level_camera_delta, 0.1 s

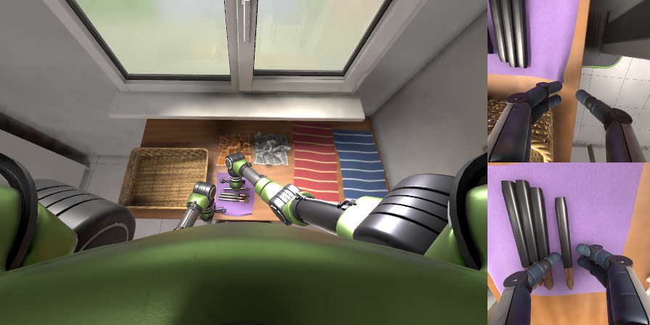R -37 1006 239, 0 100 0, 0 0 100, 24, tips 0 -21 146, 12 20 147, -12 20 147. L -165 970 93, -1 100 0, -4 0 -100, 20, tips 0 19 146, 12 -18 147, -12 -18 146. Base. Head 0 69. Camera 1027, 0 93 36, 100 0 0

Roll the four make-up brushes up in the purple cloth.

R500501500500500500501t500500500i500500500m500500500 L500500500500500500499t500500500i500500500m500499500 B500500500
